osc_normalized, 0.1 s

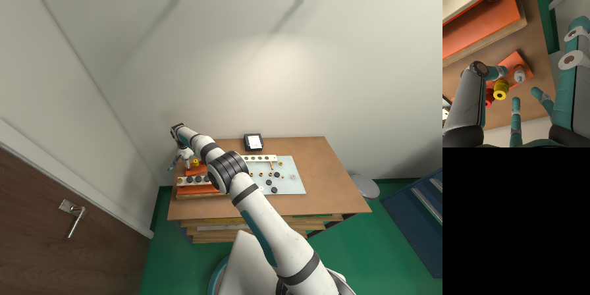R 448 619 953, 0 0 -100, 78 63 0, 60, tips 0 -38 147, 110 -36 132, 22 31 147, -22 30 147, -107 -35 135. Base. Camera 14 222 1738, 60 25 -76, 39 -92 0

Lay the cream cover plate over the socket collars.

[0.049, -0.092, 0.018, -0.001, -0.002, -0.010, 0.17, 0.000, 0.000, 0.000, 0.005, -0.002, -0.006, 0.000, 0.000, 0.000, 0.000, 0.000, 0.000, -0.007, -0.004, -0.004, 0.000, 0.000, 0.000]
